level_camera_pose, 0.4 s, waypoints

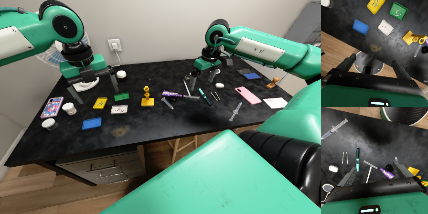R 195 341 458, 0 100 0, -86 1 -51, 110. L -215 280 314, 0 100 0, 86 0 51, 110. Base. Camera 506, 0 74 67, 100 0 0
R549585364500600500414501449110 L446570329500600500586500551110 B500500500

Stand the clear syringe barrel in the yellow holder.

R550586365500600500414500449110 L447570329500600500586500551110 B524432402
